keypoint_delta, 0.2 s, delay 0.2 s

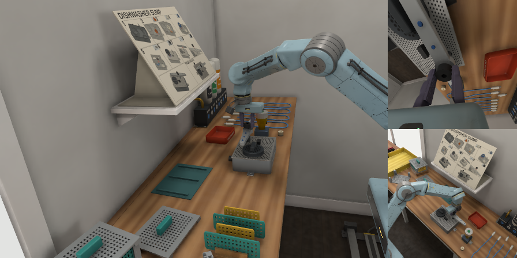R 158 440 1104, 1 100 -1, -89 1 46, 29. Camera 572, -3 37 93, 100 9 0

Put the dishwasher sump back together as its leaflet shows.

R510500505464501488533499520
